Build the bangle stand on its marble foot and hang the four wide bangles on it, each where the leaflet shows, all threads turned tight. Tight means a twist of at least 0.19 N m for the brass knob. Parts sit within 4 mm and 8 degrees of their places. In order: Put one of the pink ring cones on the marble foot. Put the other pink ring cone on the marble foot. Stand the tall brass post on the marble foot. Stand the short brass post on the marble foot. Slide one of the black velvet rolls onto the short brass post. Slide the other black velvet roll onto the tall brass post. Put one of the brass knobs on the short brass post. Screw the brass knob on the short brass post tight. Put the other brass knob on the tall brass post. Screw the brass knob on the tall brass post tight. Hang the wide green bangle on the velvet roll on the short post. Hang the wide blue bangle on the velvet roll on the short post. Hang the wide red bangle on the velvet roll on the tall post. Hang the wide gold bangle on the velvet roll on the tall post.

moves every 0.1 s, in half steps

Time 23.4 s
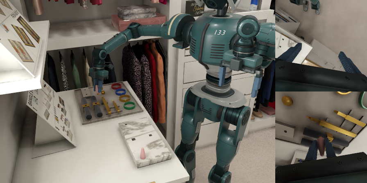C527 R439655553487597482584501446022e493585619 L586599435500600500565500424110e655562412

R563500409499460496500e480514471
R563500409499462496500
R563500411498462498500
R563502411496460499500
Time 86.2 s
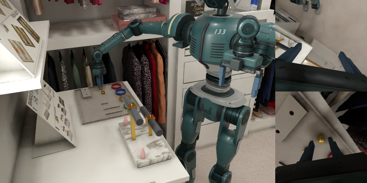C527 R433671606500600498518502598042e497581623 L586599435500600500565500424110e655562412

R500528500
R500516500
R500508500
hold
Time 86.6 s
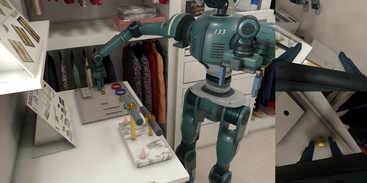C527 R433676606500600498518502598042e496583622 L586599435500600500565500424110e655562412

hold
R500500500500500500460
R500500500500500500460
R500500500500500500462
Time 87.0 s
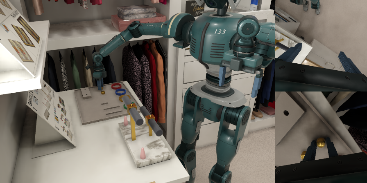C527 R433676605500600498518502598025e496583622 L586599435500600500565500424110e655562412

hold
hold
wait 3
R500488500 L500494500
R500480500
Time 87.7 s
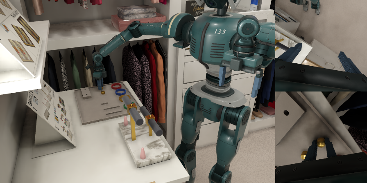C527 R433675606500600499518502598024e496583622 L586598435500600500565500424110e655562412

R500466500 L500498500
R502454498
R506444491500498500500
R512442479500494500500
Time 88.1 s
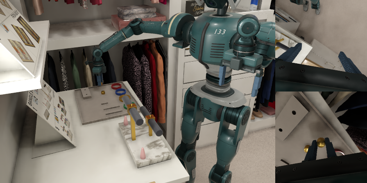C527 R433666605499600499517501598024e499579625 L586598435500600500565500424110e655562412

R523448459500490500500
R532458441500484500500
R543472425500480500500
R551478411500476500500
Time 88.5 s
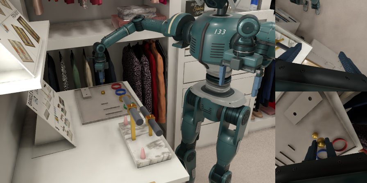C527 R440657593499600499506501600024e502575628 L586598435500600500565500424110e655562412

R556482404500474498500
R555480400500472498500
R555482402500472498500
R555482402500474500500
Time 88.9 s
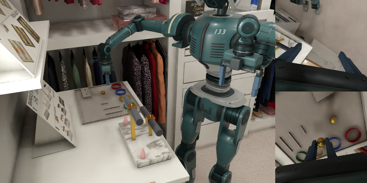C527 R452653573499600499486501599024e500576627 L586598435500600500565500424110e655562412

R555482402500474500500
R555482402500474500500
R555482402500474498500
R555482402500472498500e463526452
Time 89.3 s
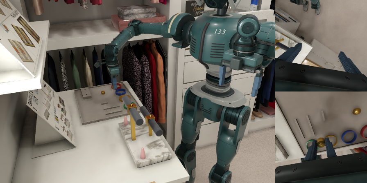C527 R464649552499600500467500595024e494582620 L586598435500600500565500424110e655562412

R556482404500472500500
R555482402498474500500
R555482402500474498500
R555482402500474498500
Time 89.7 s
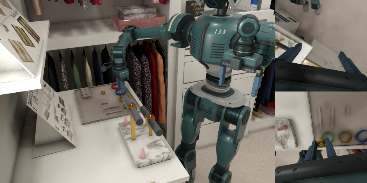C527 R476645532500600500449500586024e486588606 L586598435500600500565500424110e655562412

R555482402500474500500
R554482405500474500500
R553482403498472500500
R554482405498472500500e483508395
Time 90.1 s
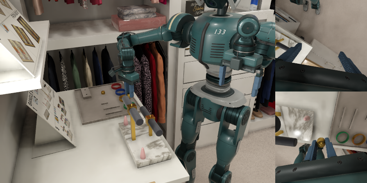C527 R488641511500600500433500574024e480593586 L586598435500600500565500424110e655562412

R555480402500474500500
R555480402500474500500
R555482402498474498500
R556482404498472498500
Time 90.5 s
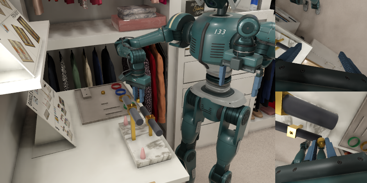C527 R500637490500600500420500559024e479594562 L586598435500600500565500424110e655562412

R549488414500476500500
R543496423500480500500
R532502441498484500500
R523508461498488500500
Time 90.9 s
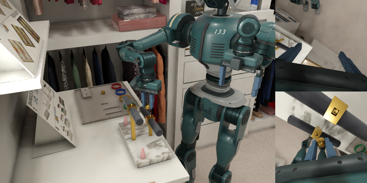C527 R509636474500600500411500546024e484594544 L586598435500600500565500424110e655562412

R512512479
R504512491
hold
hold
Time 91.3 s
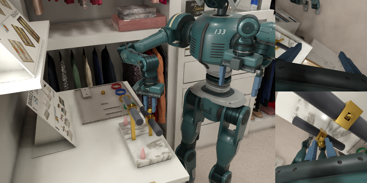C527 R511638471500600499410500544024e485595541 L586598435500600500565500424110e655562412

hold
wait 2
R500502500
hold
R500502500
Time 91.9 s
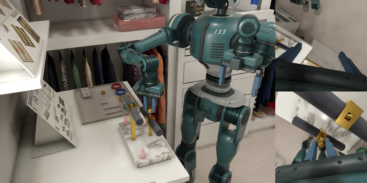C527 R511638471500600499410500544024e485595541 L586598435500600500565500424110e655562412

hold
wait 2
R500504500
R498508500
R498510500
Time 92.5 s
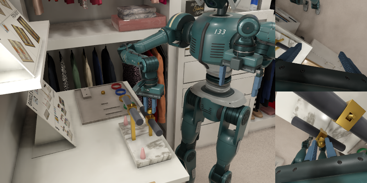C527 R511639471500600499410500544024e485595541 L586598435500600500565500424110e655562412

R498510500
R500510500502500502500
R500510500
R500510500
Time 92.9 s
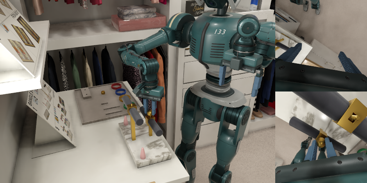C527 R511642471500600500410499544024e485596541 L586598435500600500565500424110e655562412

R500508500
R500508500
R500508500
R500508500
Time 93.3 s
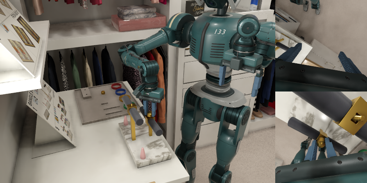C527 R510643471499600500410499544024e486597541 L586598435500600500565500424110e655562412

R500506500
hold
R500504500500500500500
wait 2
R500504502500544500500
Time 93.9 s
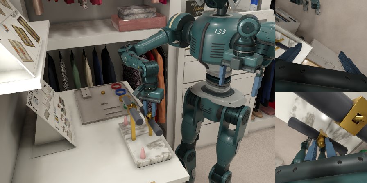C527 R511644471500600500411500546024e486597541 L586598435500600500565500424110e655562412

R500504502500588500500
R500504500500606500500
R500504500500608500500e506512499
R500504500500610500500
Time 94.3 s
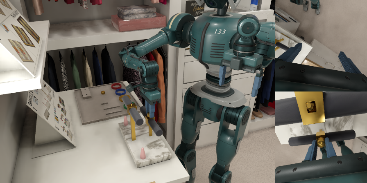C527 R511644471500600500469500595024e487600541 L586598435500600500565500424110e655562412

R500504500500610500500
R500504500502608500500
R500504500502608500500e504506499
R500504500500610500500e498496500
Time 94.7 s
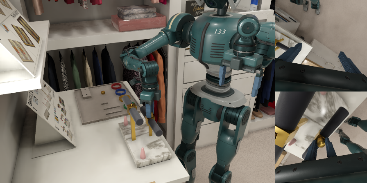C527 R511644471500600500546500589024e488603541 L586598435500600500565500424110e655562412

R500502502500610500500
R500502502500608500500e500502502
R500502500500610500500e498496500
R500502500502608500500
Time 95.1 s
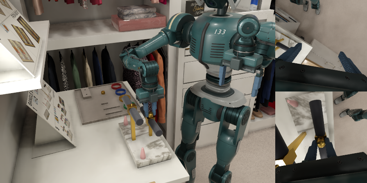C527 R511644471500600499596500530024e487602541 L586598435500600500565500424110e655562412

R500502500502608500500e504510499
R500502500500608500500e500498500
R500502500500608500500
R500502500500606500500e502504502
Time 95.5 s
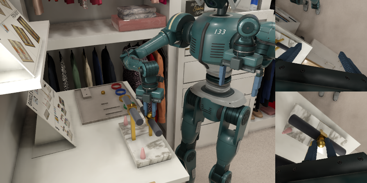C527 R511644471500600500588500452024e488603541 L586598435500600500565500424110e655562412

R500502500500608500500e496494503
R500502500500608500500
R500502500500610500500e502506502
R500502500500606500500e496496503
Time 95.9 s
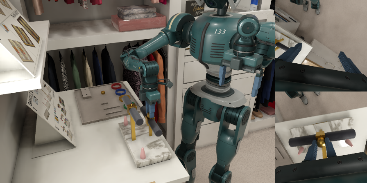C527 R511644471500600500528500404024e488603541 L586598435500600500565500424110e655562412

R500502500500606500500
R498502500500608500500e504510501
R500502500500608500500
R500502500500608500500
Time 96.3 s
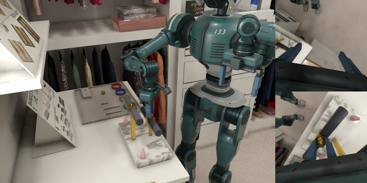C527 R511644471500600500451500413024e489605541 L586598435500600500565500424110e655562412

R500502500500600500512
R500502500500564500500
hold
hold
